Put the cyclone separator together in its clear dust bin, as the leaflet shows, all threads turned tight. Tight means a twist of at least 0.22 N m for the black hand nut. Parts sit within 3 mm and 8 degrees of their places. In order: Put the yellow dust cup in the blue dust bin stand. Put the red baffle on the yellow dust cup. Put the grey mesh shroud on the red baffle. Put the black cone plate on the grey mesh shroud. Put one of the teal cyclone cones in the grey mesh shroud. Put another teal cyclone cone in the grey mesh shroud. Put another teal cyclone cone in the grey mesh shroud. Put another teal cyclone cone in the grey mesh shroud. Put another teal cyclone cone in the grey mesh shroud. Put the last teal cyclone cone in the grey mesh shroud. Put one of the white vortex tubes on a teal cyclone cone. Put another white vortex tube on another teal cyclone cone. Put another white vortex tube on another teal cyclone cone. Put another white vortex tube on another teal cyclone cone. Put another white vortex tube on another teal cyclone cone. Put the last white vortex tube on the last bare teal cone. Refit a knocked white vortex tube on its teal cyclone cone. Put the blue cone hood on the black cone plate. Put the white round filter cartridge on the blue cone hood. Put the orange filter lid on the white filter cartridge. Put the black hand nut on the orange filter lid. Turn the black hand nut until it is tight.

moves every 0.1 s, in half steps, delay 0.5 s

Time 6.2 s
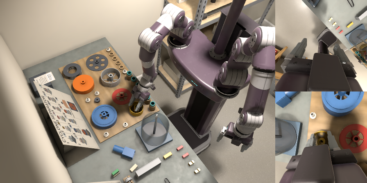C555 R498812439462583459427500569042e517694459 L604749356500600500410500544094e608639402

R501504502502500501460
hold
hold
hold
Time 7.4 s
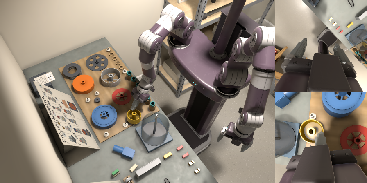C555 R497813438461583459427500569000e517696458 L604749356500600500410500544094e608639402

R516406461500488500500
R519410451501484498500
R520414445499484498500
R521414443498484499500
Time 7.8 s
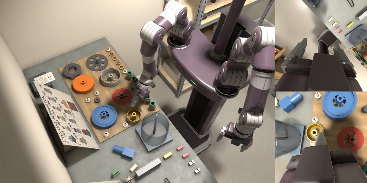C555 R497800437461583460428499569000e519685460 L604749356500600500410500544094e608639402

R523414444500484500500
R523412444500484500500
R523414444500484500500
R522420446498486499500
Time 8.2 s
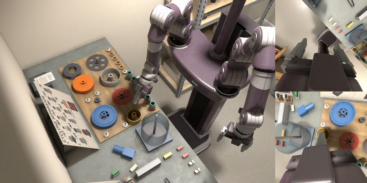C555 R501781428465583457422500563000e529666464 L604749356500600500410500544094e608639402

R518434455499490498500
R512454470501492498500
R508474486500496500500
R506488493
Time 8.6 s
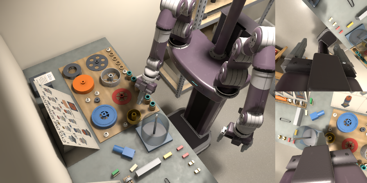C555 R505763416469583453416499554000e539654470 L604749356500600500410500544094e608639402

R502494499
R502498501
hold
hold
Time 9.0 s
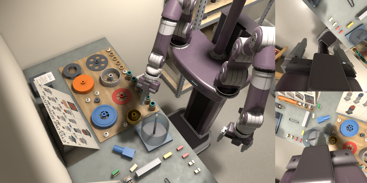C555 R508751408473583451412500548000e544648474 L604749356500600500410500544094e608639402

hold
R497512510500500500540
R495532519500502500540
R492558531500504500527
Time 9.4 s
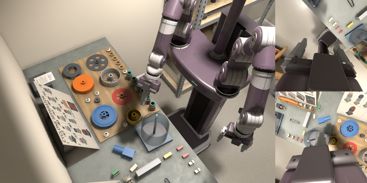C555 R509750407473583451412500548000e544647474 L604749356500600500410500544094e608639402

R490576539500508500500
R488586545500508500500
R488588546499508502500
R488586546498510501500
R490588547500510500500
